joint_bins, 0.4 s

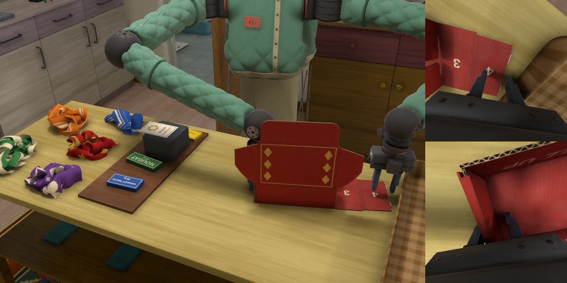R joints 89 19 -105 92 -91 73 -110, 776 65 14, -1 2 -100, -4 100 2, 40. L joints 84 63 -97 102 -92 75 -139, 752 415 34, 0 -7 -100, -4 100 -7, 39. Torso joints 594. Base. Camera 1838 185 825, -83 -20 -52, -21 98 -4

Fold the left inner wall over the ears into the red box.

128 128 128 128 128 128 128 95 125 127 127 127 125 126 129 91 128 128 128 128
